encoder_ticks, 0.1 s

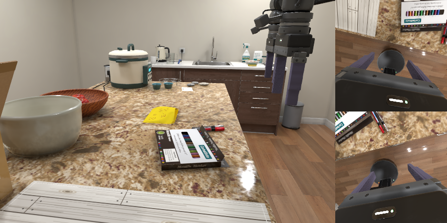R joints 61 -14 61 109 -8 78 1, 395 -241 229, 0 0 -100, 0 -100 0, 110. L joints -72 19 -57 94 -3 81 16, 451 103 241, 0 0 -100, 0 -100 0, 110. Torso joints 580. Camera 651 741 383, 14 -94 -30, -99 -15 1
2742,1885,2740,3286,1959,2937,2056,110,1225,2269,1396,3116,2013,2967,2235,110,580

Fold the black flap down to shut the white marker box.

2742,1887,2742,3285,1958,2938,2058,110,1227,2271,1397,3114,2014,2969,2234,110,580
